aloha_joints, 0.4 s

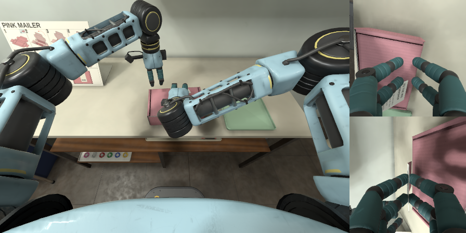R joints 103 15 -111 124 37 -98 -65, 479 -22 914, 87 -10 -49, -49 -3 -87, 0, tips 19 -4 131, 19 7 130, -19 6 130, -19 -5 130. L joints 91 19 -82 70 88 -99 -115, 549 79 913, 0 0 -100, 97 23 0, 13, tips 19 15 131, 19 -15 131, -19 -15 131, -19 14 131. Torso joints 592. Base. Head 0 56. Camera 125 1 1279, 55 0 -83, 0 -100 0
[1.594, 0.324, -1.425, 1.229, 1.540, -1.720, -2.001, 0.12, 0.019, 0.015, 0.131, 0.019, -0.015, 0.131, -0.019, -0.015, 0.131, -0.019, 0.014, 0.131, 1.802, 0.262, -1.932, 2.160, 0.645, -1.707, -1.137, 0.00, 0.019, -0.004, 0.131, 0.019, 0.007, 0.130, -0.019, 0.006, 0.130, -0.019, -0.005, 0.130, 0.592, 0.000, 0.000, 0.000, -0.001, 0.980]

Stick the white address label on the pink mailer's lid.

[1.548, 0.055, -1.468, 1.003, 1.496, -1.641, -1.961, 0.12, 0.019, 0.015, 0.131, 0.019, -0.015, 0.131, -0.019, -0.015, 0.131, -0.019, 0.015, 0.131, 1.734, 0.237, -1.983, 2.152, 0.611, -1.702, -1.091, 0.00, 0.019, 0.007, 0.125, 0.019, -0.010, 0.121, -0.019, -0.011, 0.121, -0.019, 0.011, 0.121, 0.595, 0.000, 0.000, 0.000, -0.001, 0.980]
